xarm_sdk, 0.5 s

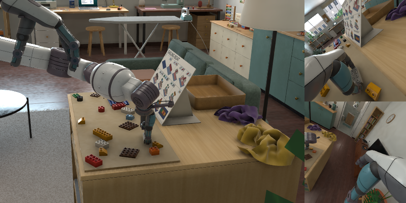R 632 -366 486, -1 0 -100, 100 0 -1, 119, tips 21 -14 152, 30 130 154, 6 130 155. L 874 193 30, -1 1 -100, 11 -99 -1, 36, tips 22 -18 153, 22 -96 155, 8 -53 89. Base. Camera 909 -1314 736, -1 94 -35, 100 2 2
right.set_servo_cartesian([631.8, -366.2, 485.8, -179.5, 0.3, 90.3])
right.set_gripper_position(850)
right.move_thumb(21.3, -13.6, 151.9)
right.move_index(29.9, 129.6, 153.6)
right.move_middle(5.7, 130.3, 154.5)
left.set_servo_cartesian([874.3, 193.0, 30.5, -179.4, 0.2, 6.3])
left.set_gripper_position(256)
left.move_thumb(21.6, -18.4, 153.1)
left.move_index(22.1, -96.0, 154.6)
left.move_middle(8.5, -53.3, 89.2)
base.move(0.0, 0.0, 0.0)

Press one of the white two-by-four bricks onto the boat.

right.move_thumb(21.2, -13.5, 151.9)
left.set_servo_cartesian([869.1, 206.1, 52.1, -179.3, 0.2, 4.1])
left.set_gripper_position(149)
left.move_thumb(23.2, -39.4, 150.2)
left.move_index(24.2, -75.0, 151.5)
left.move_middle(8.5, -53.6, 81.2)
base.move(-0.1, -0.1, 0.0)
